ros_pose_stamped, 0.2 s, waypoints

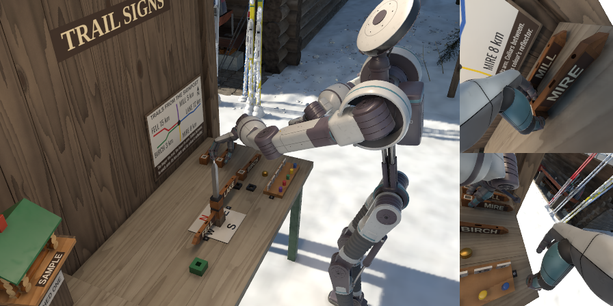R 429 -282 151, 0 0 -100, 77 -64 0, 40, tips 21 16 153, 21 99 155, 8 54 93. L 797 -125 31, 0 47 -88, -100 -1 0, 38, tips 22 -28 153, 30 -86 154, 6 -86 154. Base. Camera -112 1559 1347, 38 -74 -56, -90 -43 -3
right_pose: {position: {x: 0.4294, y: -0.2817, z: 0.1510}, orientation: {x: 0.906, y: 0.424, z: 0.002, w: 0.001}}
right_gripper: {position: 0.0402}
right_thumb: {thumb_x: 0.0214, thumb_y: 0.0161, thumb_z: 0.1533}
right_index: {index_x: 0.0213, index_y: 0.0992, index_z: 0.1549}
right_middle: {middle_x: 0.0085, middle_y: 0.0543, middle_z: 0.0928}
left_pose: {position: {x: 0.7970, y: -0.1247, z: 0.0313}, orientation: {x: -0.688, y: 0.684, z: 0.171, w: 0.171}}
left_gripper: {position: 0.0379}
left_thumb: {thumb_x: 0.0219, thumb_y: -0.0276, thumb_z: 0.1530}
left_index: {index_x: 0.0296, index_y: -0.0859, index_z: 0.1543}
left_middle: {middle_x: 0.0056, middle_y: -0.0860, middle_z: 0.1544}
base: {forward: 0.0000, left: 0.0000, turn_left: 0.000}

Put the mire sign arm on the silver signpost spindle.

right_pose: {position: {x: 0.4293, y: -0.2817, z: 0.1511}, orientation: {x: 0.906, y: 0.424, z: 0.002, w: 0.001}}
right_gripper: {position: 0.0405}
right_thumb: {thumb_x: 0.0212, thumb_y: 0.0160, thumb_z: 0.1533}
right_index: {index_x: 0.0213, index_y: 0.0994, index_z: 0.1549}
right_middle: {middle_x: 0.0085, middle_y: 0.0545, middle_z: 0.0924}
left_pose: {position: {x: 0.7970, y: -0.1247, z: 0.0413}, orientation: {x: -0.689, y: 0.684, z: 0.171, w: 0.171}}
left_gripper: {position: 0.0233}
left_thumb: {thumb_x: 0.0238, thumb_y: -0.0576, thumb_z: 0.1450}
left_index: {index_x: 0.0289, index_y: -0.0662, index_z: 0.1494}
left_middle: {middle_x: 0.0066, middle_y: -0.0734, middle_z: 0.1506}
base: {forward: 0.0000, left: 0.0002, turn_left: 0.000}
